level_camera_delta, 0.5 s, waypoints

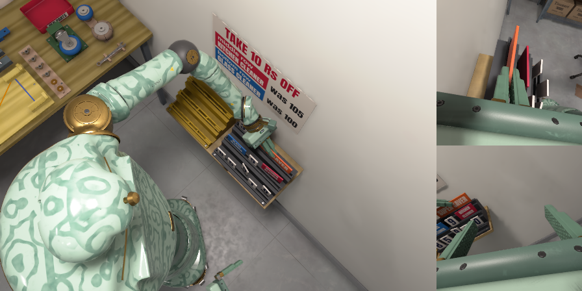R 95 1152 -70, 80 29 52, 49 18 -85, 110. L 198 1213 356, 53 63 -56, -72 -1 -69, 4. Base. Camera 1373, 0 95 30, 100 0 0

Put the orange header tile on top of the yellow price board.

L499474500500500500496 B500500500
